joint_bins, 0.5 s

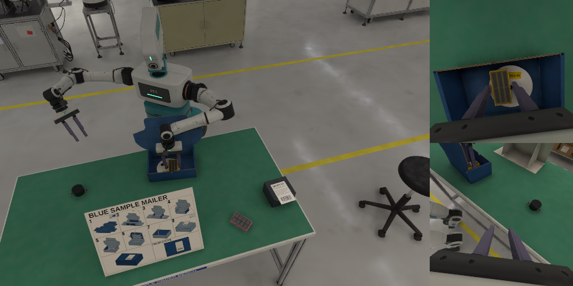R joints 98 66 -83 91 -62 78 -43, 514 -264 144, 19 54 -82, 94 -34 0, 40. L joints 118 51 -119 110 -76 78 84, 428 245 34, 0 0 -100, 50 -86 0, 62. Torso joints 255. Base. Camera 1193 831 1182, -63 -28 -72, -39 92 -1

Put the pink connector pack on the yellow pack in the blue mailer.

128 128 128 128 128 128 128 80 143 130 139 123 143 149 123 123 128 128 128 128
